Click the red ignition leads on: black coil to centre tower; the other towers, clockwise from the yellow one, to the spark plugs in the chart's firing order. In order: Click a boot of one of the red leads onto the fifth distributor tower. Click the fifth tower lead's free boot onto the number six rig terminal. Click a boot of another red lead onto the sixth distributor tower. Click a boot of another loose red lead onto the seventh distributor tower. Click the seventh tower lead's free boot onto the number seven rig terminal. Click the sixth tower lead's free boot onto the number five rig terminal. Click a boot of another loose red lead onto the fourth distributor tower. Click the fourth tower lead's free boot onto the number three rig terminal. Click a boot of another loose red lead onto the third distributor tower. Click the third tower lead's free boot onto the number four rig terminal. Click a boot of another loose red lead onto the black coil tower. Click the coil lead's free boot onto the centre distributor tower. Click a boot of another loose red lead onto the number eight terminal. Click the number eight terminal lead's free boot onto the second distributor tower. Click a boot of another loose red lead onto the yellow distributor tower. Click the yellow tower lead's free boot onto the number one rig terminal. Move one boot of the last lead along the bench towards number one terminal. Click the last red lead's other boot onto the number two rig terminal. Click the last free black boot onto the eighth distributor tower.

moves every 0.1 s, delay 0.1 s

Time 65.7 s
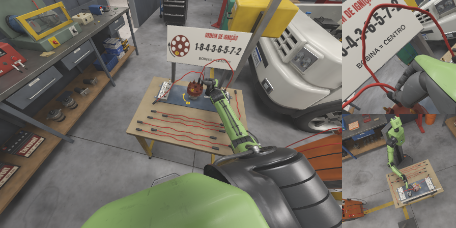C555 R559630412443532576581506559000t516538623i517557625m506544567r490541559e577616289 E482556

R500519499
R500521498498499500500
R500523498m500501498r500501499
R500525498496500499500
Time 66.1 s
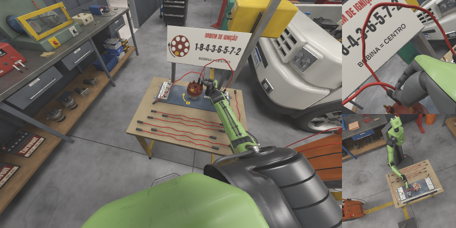C555 R558631412442531575580504560000t517540623i517559625m506544565r490541557e577616289 E482556

R499526498
R499523498
R499523498
hold
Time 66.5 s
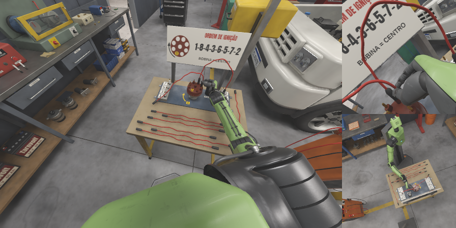C555 R558632412441531575579503561000t518543622i518562626m506545563r490542556e576616289 E482556

hold
R501517499t503533479i507454472r500501500
R501511500496502500500t500518491i503468486m500499504r500499503
R502506501t498497500i500491497m500499509r500498508
R502502502497502501500t498488502i498503500m500501508r500499507
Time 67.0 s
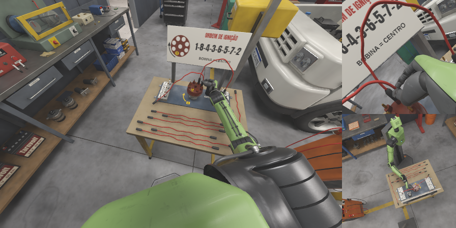C555 R558632411442532575580504560000t517540623i518560626m506544565r490542558e577616288 E482556

R500501501t497489502i497505500m500500506r500499506
R500499499499501500500t497491501i497506500m500500504
R506494492500500499500t499496500m500500502
R513492485500499497500t500500499i499500500m500500501r500500501
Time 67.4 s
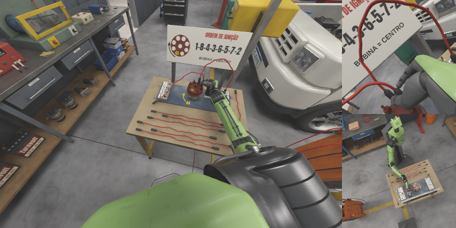C556 R559632411443533575581506559011t515528625i515565625m507544574r490540565e577616287 E482556

R517490480500498492500t500502500i500499500
R517487480499497487500
R513487482498496483500
R510490484498496481500
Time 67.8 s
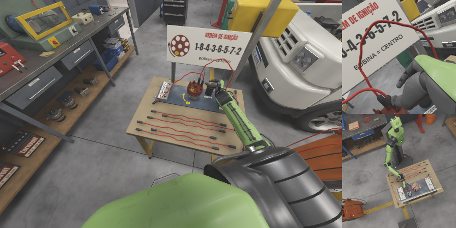C556 R566627403446542573579495561010t515529624i515564625m507544574r490540566e588612282 E482556

R507496484496495480500
R506503483494496479500
R504511481492496478500
R503517480491497478500
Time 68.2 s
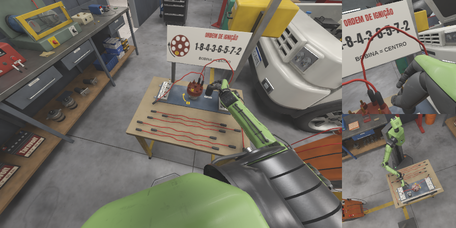C556 R569627396457561566571477567009t515530624i515564625m507544574r490540566e596606278 E482556

R503522478489497478500
R502526476487496478500
R503531473485496478500
R503532470484496478500
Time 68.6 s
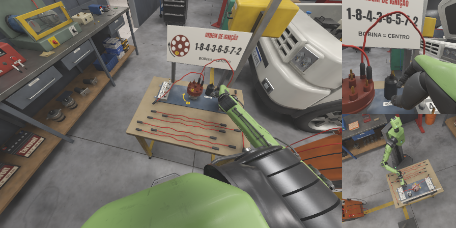C556 R571638386477582552558469575009t515530624i515564625m507544574r490540566e598606274 E482556

R505531468482495478500
R508529466481494477500
R512527464481493478500
R516524464481494479500
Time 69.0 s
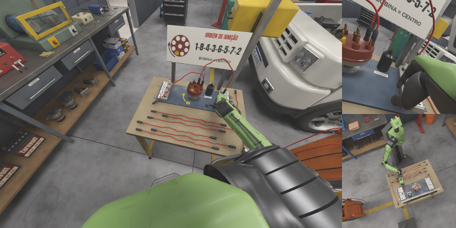C556 R576650371503596528543473586009t515530624i515564625m507544574r490540566e596609269 E482556

R520519464481494479500
R523515465481495480500
R523511469483496483500
R520507473486496486500
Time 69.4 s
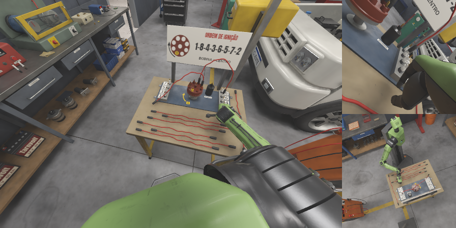C556 R586658355530595503529488595009t515530624i515564625m507544574r490540566e598608265 E482556

R517504478488497488500
R514503483490498491500
R507502491494499495500
R502500497
